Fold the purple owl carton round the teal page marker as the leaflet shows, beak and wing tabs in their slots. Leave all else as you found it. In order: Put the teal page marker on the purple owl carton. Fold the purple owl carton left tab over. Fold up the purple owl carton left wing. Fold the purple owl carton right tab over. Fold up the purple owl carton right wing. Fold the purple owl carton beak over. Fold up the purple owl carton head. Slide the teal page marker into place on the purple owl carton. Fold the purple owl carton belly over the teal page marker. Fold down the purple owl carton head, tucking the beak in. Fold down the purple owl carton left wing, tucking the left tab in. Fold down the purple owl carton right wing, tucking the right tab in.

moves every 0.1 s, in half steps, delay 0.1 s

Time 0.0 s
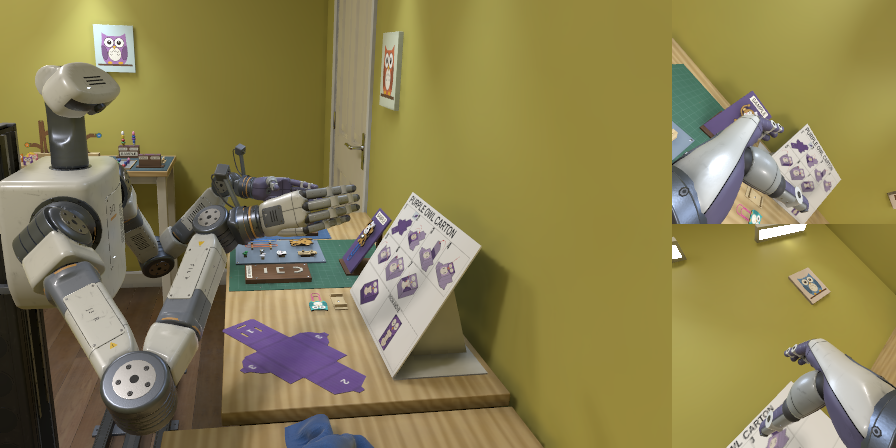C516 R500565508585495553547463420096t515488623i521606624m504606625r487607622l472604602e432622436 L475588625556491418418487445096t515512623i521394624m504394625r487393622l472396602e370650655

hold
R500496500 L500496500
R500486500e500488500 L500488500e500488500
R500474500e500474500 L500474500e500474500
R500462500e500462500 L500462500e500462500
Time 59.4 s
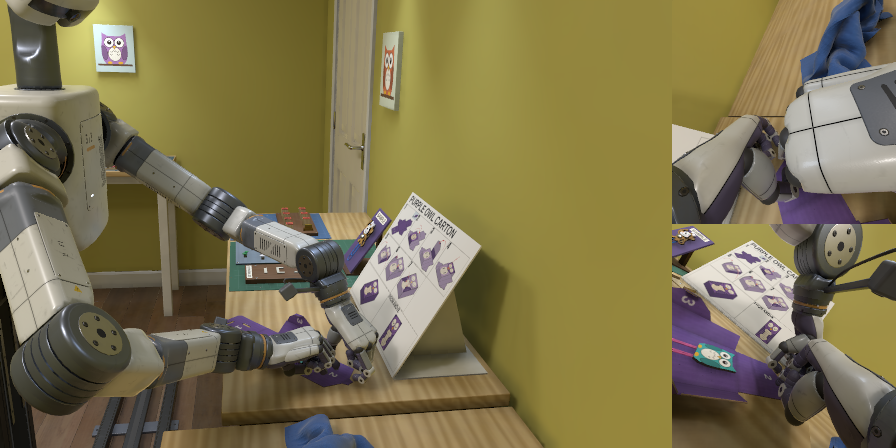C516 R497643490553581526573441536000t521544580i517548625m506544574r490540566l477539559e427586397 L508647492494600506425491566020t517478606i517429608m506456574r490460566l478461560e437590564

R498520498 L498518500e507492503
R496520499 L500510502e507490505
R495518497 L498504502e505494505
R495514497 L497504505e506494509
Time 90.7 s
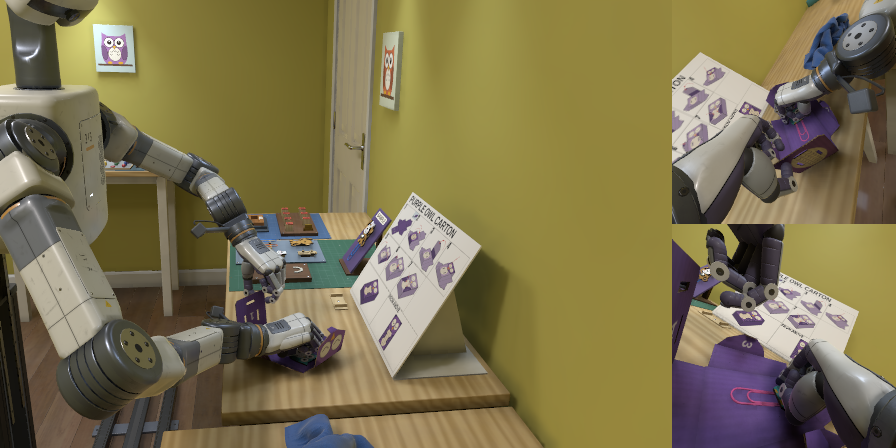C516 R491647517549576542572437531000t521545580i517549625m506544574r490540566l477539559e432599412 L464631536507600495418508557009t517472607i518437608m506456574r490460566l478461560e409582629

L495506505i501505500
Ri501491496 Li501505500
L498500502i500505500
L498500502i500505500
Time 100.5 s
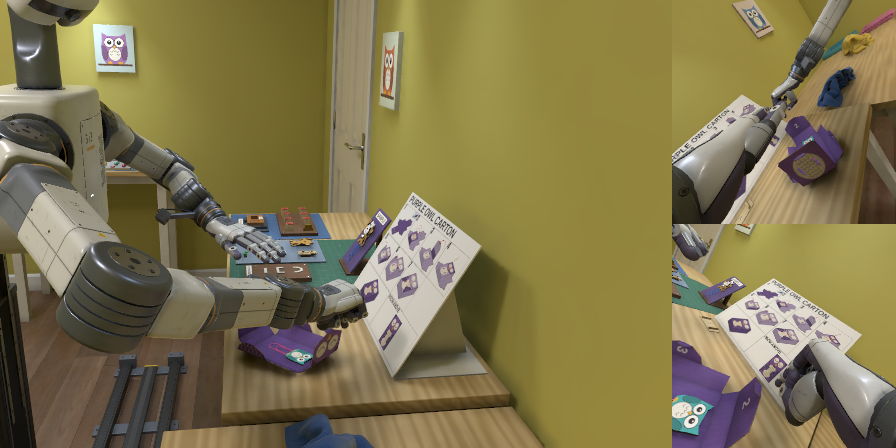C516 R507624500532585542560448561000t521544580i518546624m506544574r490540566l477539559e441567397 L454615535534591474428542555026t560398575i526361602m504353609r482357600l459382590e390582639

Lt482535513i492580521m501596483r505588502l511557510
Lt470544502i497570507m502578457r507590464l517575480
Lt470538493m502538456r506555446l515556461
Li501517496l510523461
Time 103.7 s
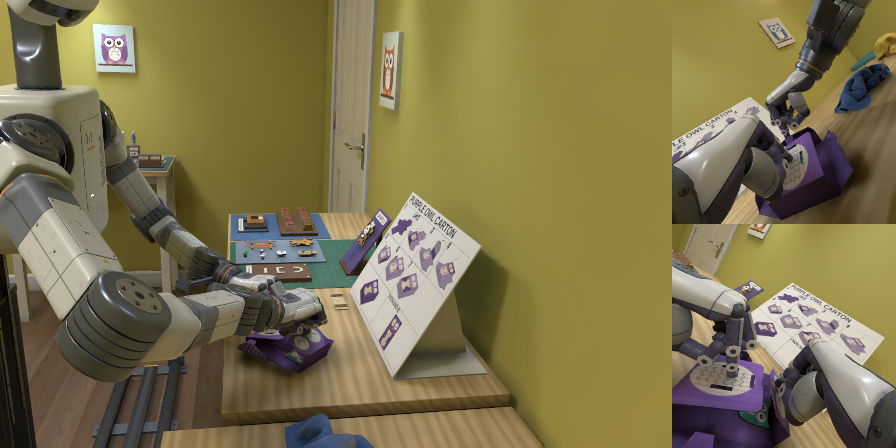C516 R489633511531585542560448561000t521544580i517546624m506544574r490540566l477539559e439578400 L473636521557574464437567540000t521456580i517452624m507456574r490459566l478462560e383610617

R489516508i499503501e495514505 L506520497
R494508503e496508503
Re500502500
hold
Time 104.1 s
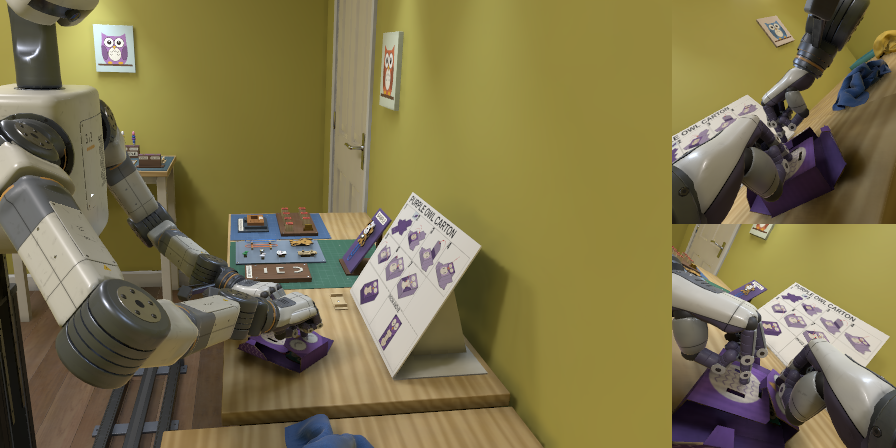C516 R487636513531585542560448561000t521545580i517549625m506544574r490540566l477539559e438581402 L474639520557574464437567540000t521456580i517451625m507456574r490459566l478462560e382612614

Li499501500
hold
Ri500499500
hold
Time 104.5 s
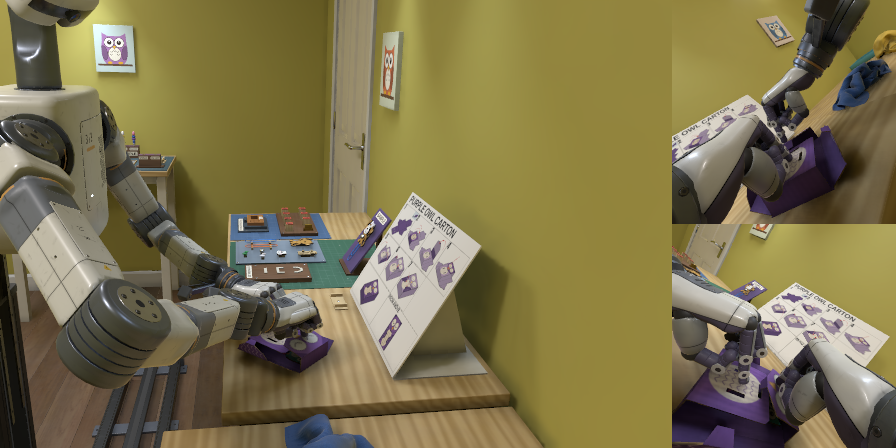C516 R487636513531585542560448561000t521545580i517549625m506544574r490540566l477539559e438580401 L474639520557574464437567540000t521456580i517452624m507456574r490459566l478462560e383612614

R502502500
hold
Ri500499500 L500502500
hold
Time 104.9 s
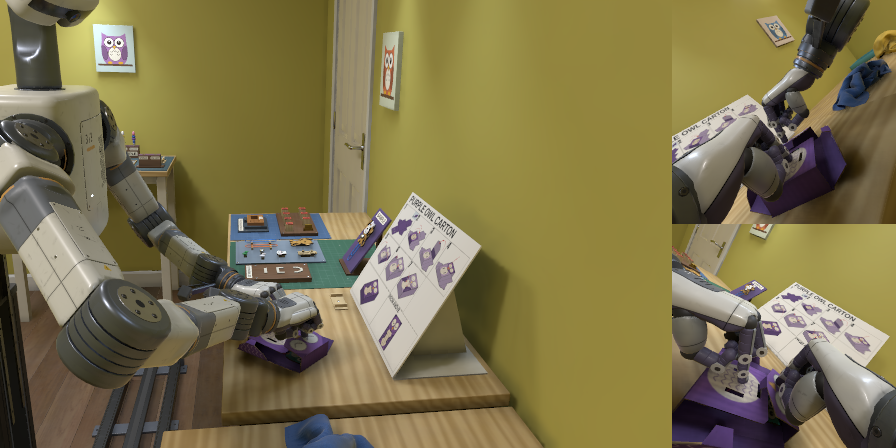C516 R487636513531585542560448561000t521545580i517549625m506544574r490540566l477539559e438581401 L474639520557574464437567540000t521456580i517453624m507456574r490459566l478462560e383612614

hold
Ri500499500
L500500500
R500502500 L498500502
R498502500 L496498503
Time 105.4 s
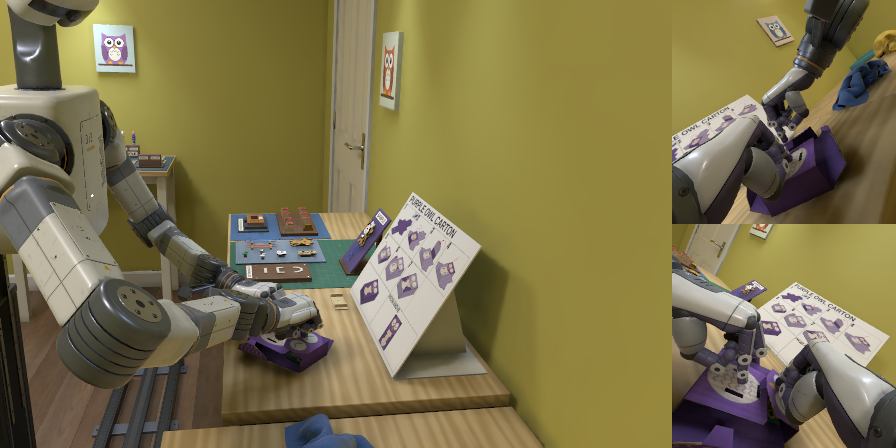C516 R487636513531585542560448561000t521545580i517548625m506544574r490540566l477539559e438581401 L474639520557574464437567540000t521456580i517453624m507456574r490459566l478462560e383612614

R498504500 L496498503i499499500
L496500503
Li499498501
Ri500499500 Li499497501
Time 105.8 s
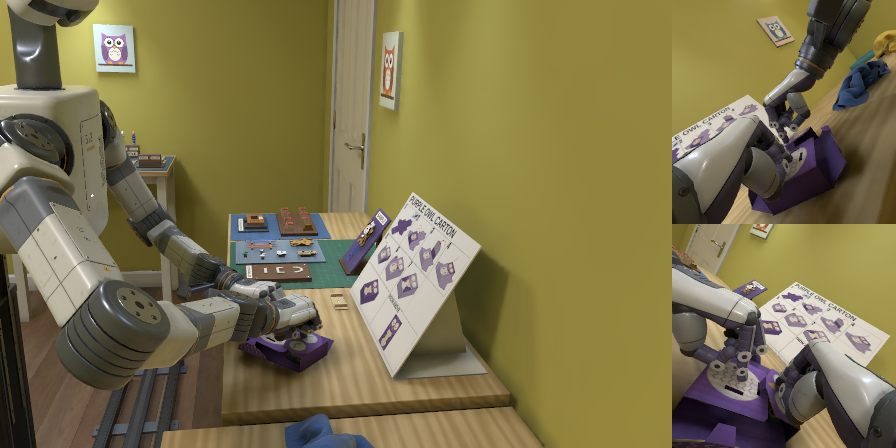C516 R487637513531585542560448561000t521545580i517548625m506544574r490540566l477539559e438581402 L473639521557574464437567540000t521456580i517453624m507456574r490459566l478462560e382612614

Ri500499500
hold
Ri500499500
Li500501500
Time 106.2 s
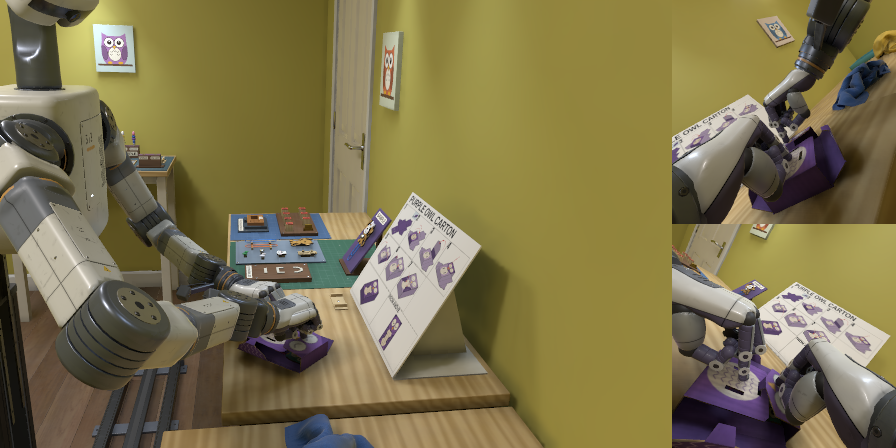C516 R487636513531585542560448561000t521545580i517548625m506544574r490540566l477539559e438581402 L473639521557574464437567540000t521456580i517450625m507456574r490459566l478462560e382612615

hold
Ri500499500 Li500501499
Li500502499
R500504500 Li500501500
R500506500 Li499497501
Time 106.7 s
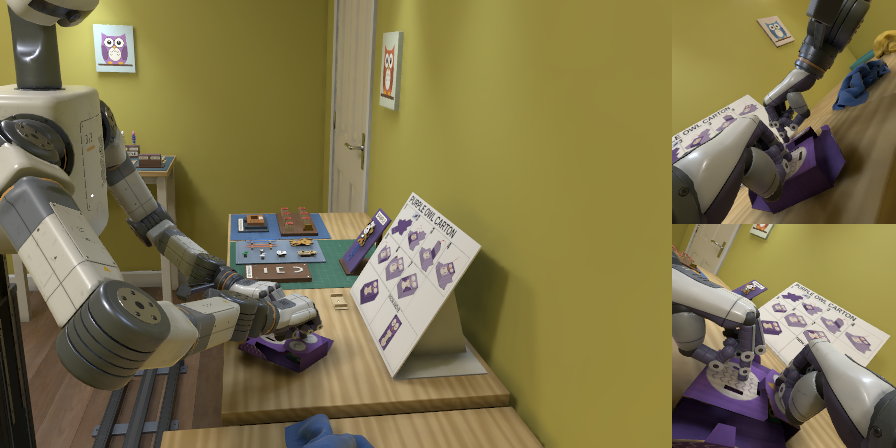C516 R487637513531585542560448561000t521545580i517547624m506544574r490540566l477539559e438581402 L473639521557574464437567540000t521456580i517451624m507456574r490459566l478462560e382612615

R498506502 Li499499501
R498506502 Li500501500
R500508500
R502508498 Li500504499
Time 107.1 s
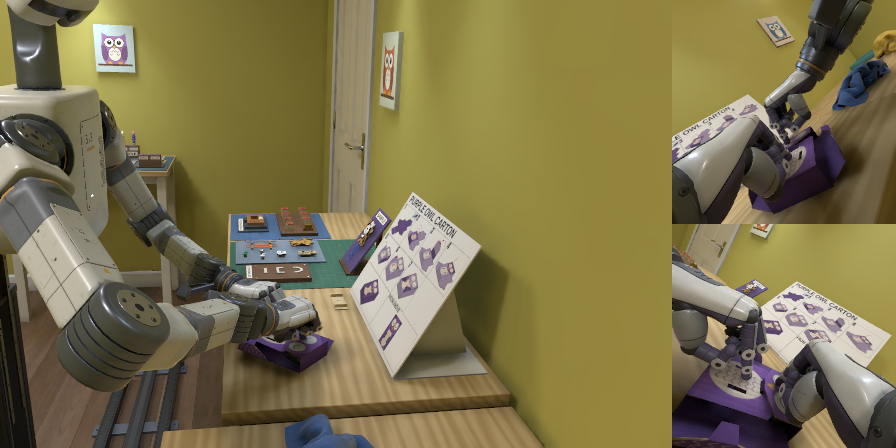C516 R487638513531585542560448561000t521545580i517547624m506544574r490540566l477539559e437582402 L473639521557574464437567540000t521456580i517450625m507456574r490459566l478462560e382612615

L500498500
R500502500 L500494500i500503499
L498490500
Ri500501500 L500488500i500499500
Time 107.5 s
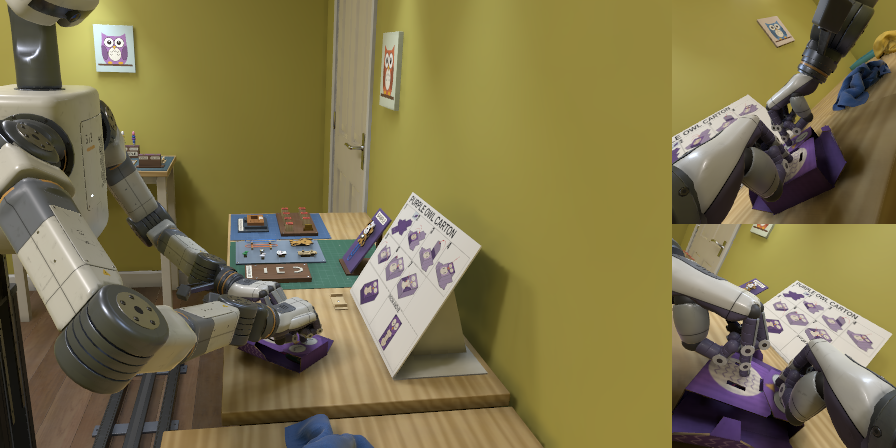C516 R487639513531585542560448561000t521545580i517547624m506544574r490540566l477539559e437583402 L473639521557574464437567540000t521456580i517454624m507456574r490459566l478462560e382612615

hold
Ri500499500 Li500498501
Ri500499500 Li500498501
Ri500498500
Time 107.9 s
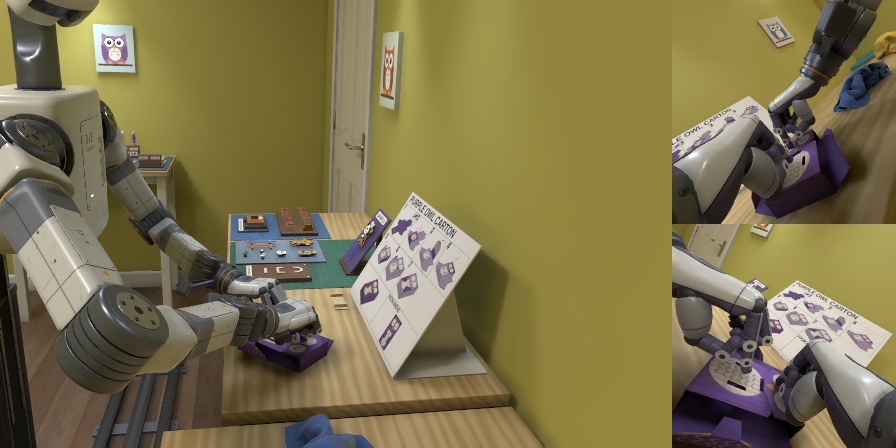C516 R487639513531585542560448561000t521545580i517548624m506544574r490540566l477539559e437583402 L473637521557574464437567540000t521456580i518455624m507456574r490459566l478462560e383611615

Ri500499500
R500494500i500501500 L500492500
R500484500 L500484500
R500474500i500501500 L503472504502504500500
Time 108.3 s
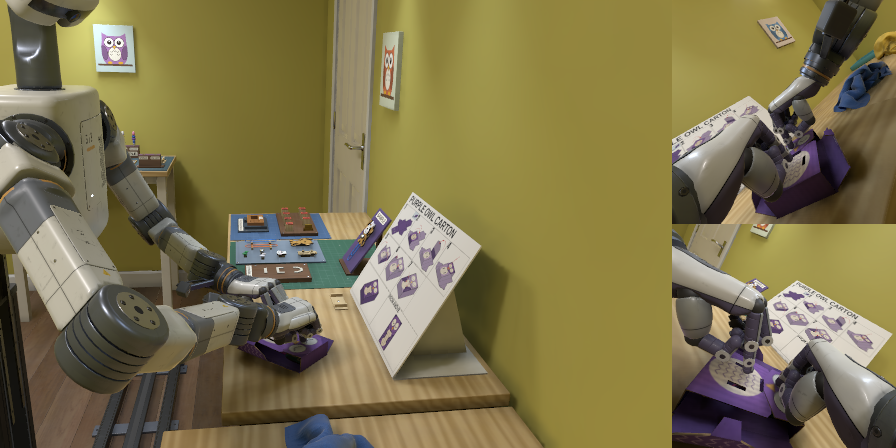C516 R487638513531585542560448561000t521545580i517547624m506544574r490540566l477539559e437582402 L473637521557574464437567540000t521456580i518452624m507456574r490459566l478462560e383611616

R500470500 L506466509502508502500
R491470495500502498500 L511472516505518503500
R478476490500506498500 L518488525505528505500
R461484482499508496500 L523496531507534505500
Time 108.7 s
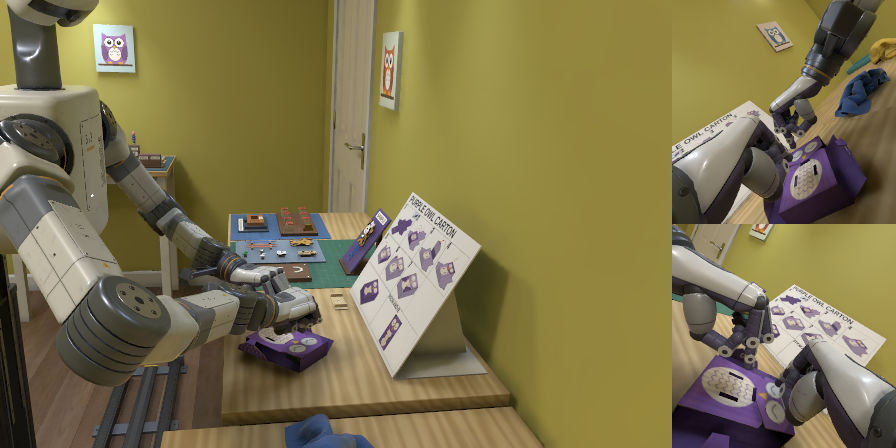C516 R486633512531585542560448561000t521544580i518546624m506544574r490540566l477539559e438579400 L474631523554575462439566545000t521456580i518452624m507456574r490459566l478462560e389605621

R449494476501512494500 L524498532507536505500
R444500471501514494500 L524498532509538507500
R442500471501516494500e462514478 L526500534509538507500
R442500471501516494500e464510480 L528498534507538507500
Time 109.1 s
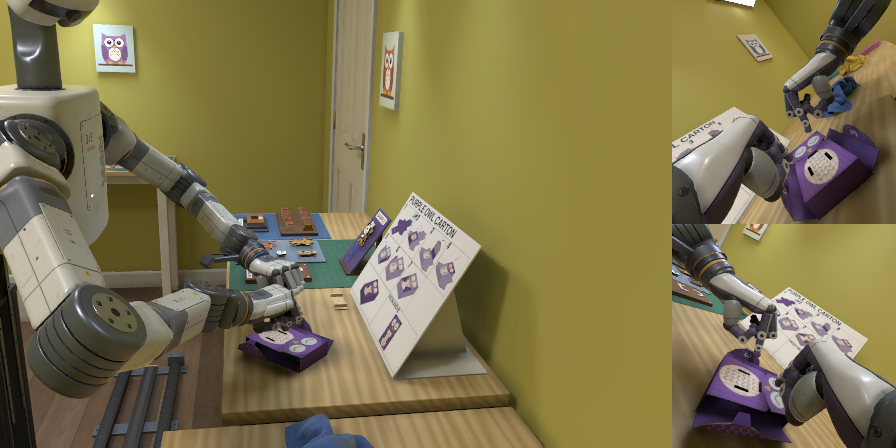C516 R478631509537584540562446557000t521544580i518546624m506544574r490540566l477539559e431581396 L478631528543579455449562560000t521456580i518452624m507456574r490459566l478462560e402587631

R442502471501514494500e462512482 L526500534507538507500
R445502473501514494500e463514484 L526498534509538507500
R451502476501512494500e467514487 L524498532509536507500
R461508482501510496500e474512492 L523498529509534507500
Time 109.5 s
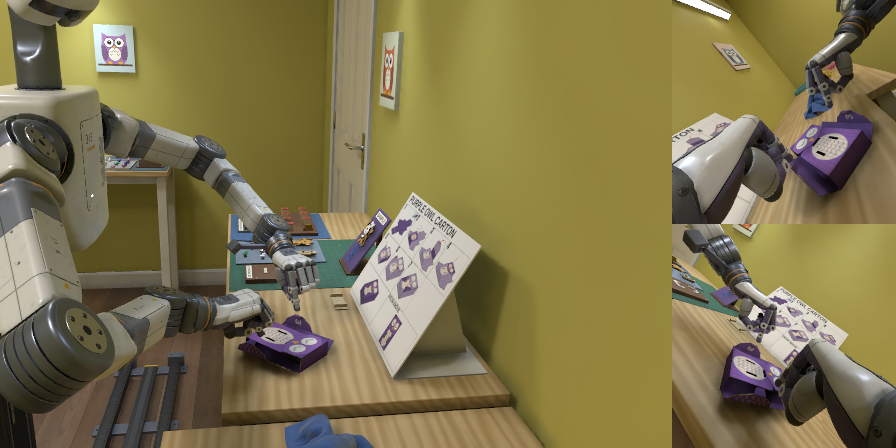C516 R466630502545582535566443549000t521544580i518546624m506544574r490540566l477539559e424583392 L483631535524583451467555576000t521456580i518452624m507456574r490459566l478462560e414570632

R473516486501506496500 L520500525507532505500e538476475
R487520494500504498500i500502501 L517506519505524503500e529492477
R495522497 L510518512505516503500e519506481
R500514500 L503518506e510508488
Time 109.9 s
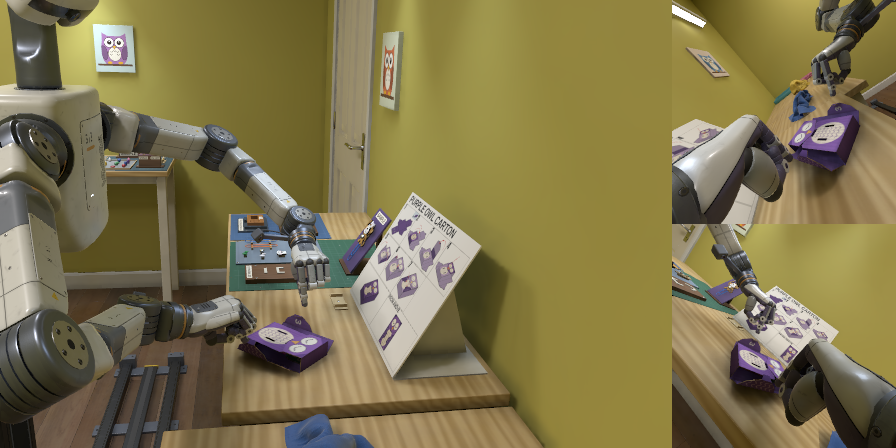C516 R460633499549580533567440545000t521544580i518546624m506544574r490540566l477539559e419586391 L487631541511586451482550585000t521456580i518452624m507456574r490459566l478462560e422564627

hold
hold
hold
hold
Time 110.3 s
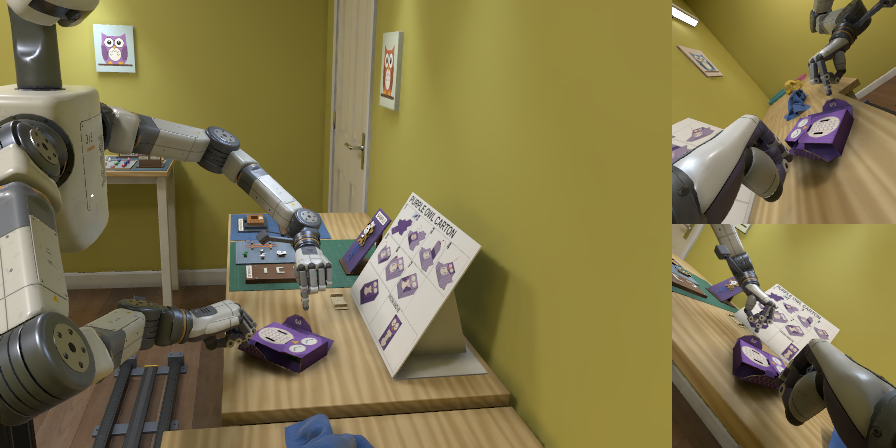C516 R460635499549581533567441545000t521545580i518548625m506544574r490540566l477539559e419587391 L487633542509587452485549586000t521456580i518452624m507456574r490459566l478462560e424565626

Ri499501500
Rt500500511i498512503
Rt498487533i497532504
Rt494461543i496549501l501500500
Rt495449532i499546497
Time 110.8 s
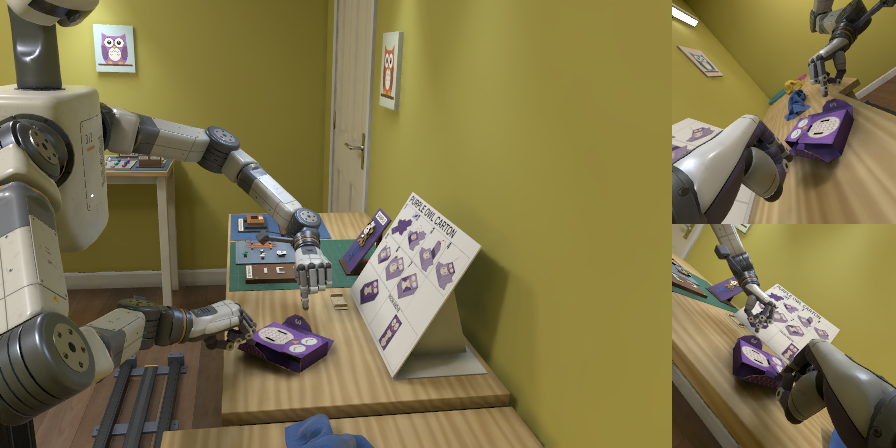C516 R460635499549581533567441545000t520540602i515566628m506544574r490540566l477539559e419587392 L487633541509587452485549586000t521456580i518452624m507456574r490459566l478462560e424564626

Rt497457512i501531495
Rt499475499
hold
Ri500503499
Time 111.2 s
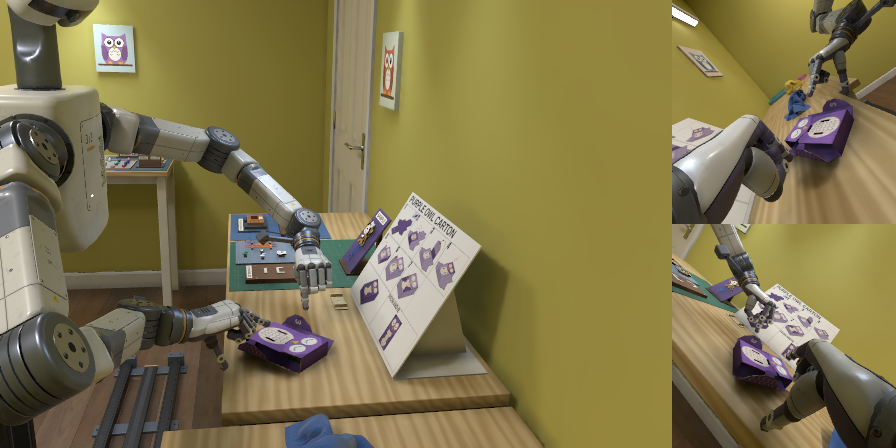C516 R460635499549581533567441545068t515490624i515603625m506544574r490540566l478539559e419586392 L487633541509587452485549586000t521456580i518452624m507456574r490459566l478462560e424564626

hold
Lt500500502i499497501
Lt499502518i497483504
Lt497519539i497462504
Lt495542541i498456501
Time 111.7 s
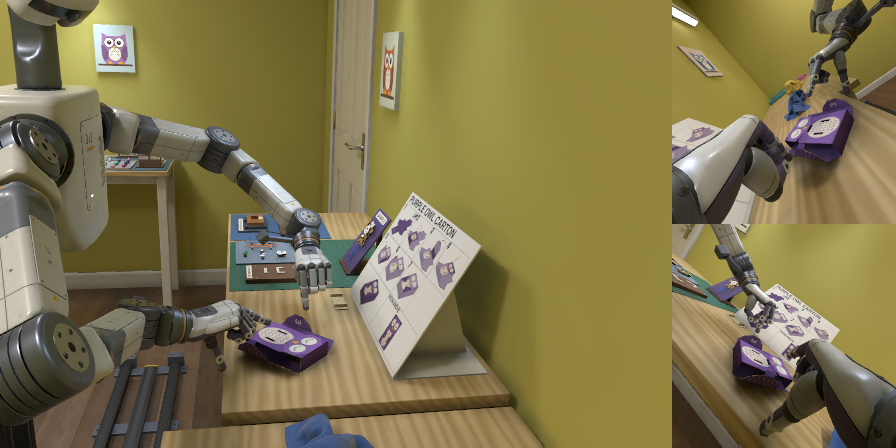C516 R460635499549581533567441545072t515488623i515606624m506544574r490540566l478539559e419586391 L487633542509587452485549586000t521456584i517448626m507456574r490459566l478462560e424564626

Lt496552525i500458496l501499500
Lt498538507
Lt499519498
Lt499508498
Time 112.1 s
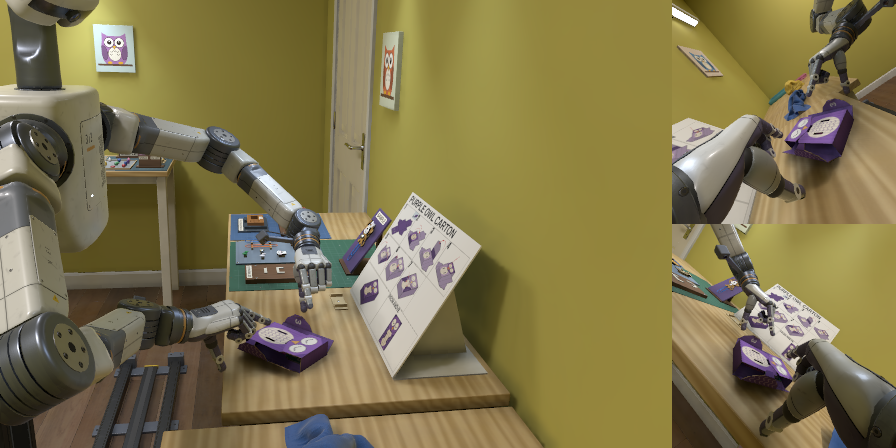C516 R460635499549581533567441545072t515488623i515606624m506544574r490540566l478539559e419586391 L487633541509587452485549586061t516504625i515400625m507456574r490459566l479461560e424564626

hold
hold
Rt500506501i499497501 Lt500494501i500503501
Rt501516501i500489502 Lt501484501i500512501
Rt500515500i500488502 Lt501484499i500512501
